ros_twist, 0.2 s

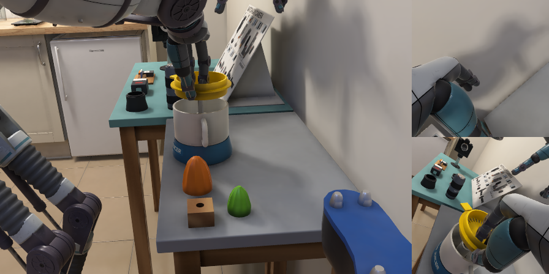R 534 -149 180, 2 21 -98, 8 97 21, 9, tips 22 41 153, 30 70 155, 5 71 155. L 638 88 311, 0 0 -100, -100 0 0, 119, tips 22 14 152, 30 -130 154, 6 -130 154. Camera 678 -904 399, -14 91 -40, 99 14 -4

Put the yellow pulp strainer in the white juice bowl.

right_twist: {linear: {x: -0.006, y: 0.007, z: -0.033}, angular: {x: -0.01, y: -0.02, z: 0.13}}
right_gripper: {position: 0.000}
right_thumb: {thumb_x: 0.000, thumb_y: 0.000, thumb_z: 0.000}
right_index: {index_x: 0.000, index_y: 0.000, index_z: 0.000}
right_middle: {middle_x: 0.000, middle_y: 0.000, middle_z: 0.000}
left_twist: {linear: {x: 0.000, y: 0.001, z: 0.000}, angular: {x: 0.00, y: 0.00, z: 0.00}}
left_gripper: {position: 0.119}
left_thumb: {thumb_x: 0.000, thumb_y: 0.000, thumb_z: 0.000}
left_index: {index_x: 0.000, index_y: 0.000, index_z: 0.000}
left_middle: {middle_x: 0.000, middle_y: 0.000, middle_z: 0.000}
